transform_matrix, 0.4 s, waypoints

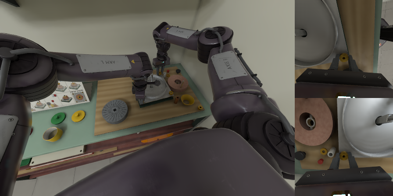R 619 -373 938, 0 0 -100, 5 100 0, 26. L 445 -147 938, 0 0 -100, -90 44 0, 28. Base. Head -25 54. Camera 123 -34 1440, 52 -25 -82, -43 -90 0
right matrix: -0.999 0.052 -0.002 0.619 0.052 0.999 -0.002 -0.373 0.002 -0.002 -1.000 0.938; gripper: 0.026
left matrix: -0.443 -0.896 0.002 0.445 -0.896 0.443 0.003 -0.147 -0.004 0.000 -1.000 0.938; gripper: 0.028
base: 0.000 0.000 0.000
head: -0.441 0.951

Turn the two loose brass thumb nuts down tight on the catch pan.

right matrix: -0.715 0.699 -0.004 0.618 0.699 0.715 0.000 -0.373 0.003 -0.003 -1.000 0.938; gripper: 0.038
left matrix: -0.925 -0.380 0.002 0.445 -0.380 0.925 0.002 -0.147 -0.003 0.001 -1.000 0.938; gripper: 0.043
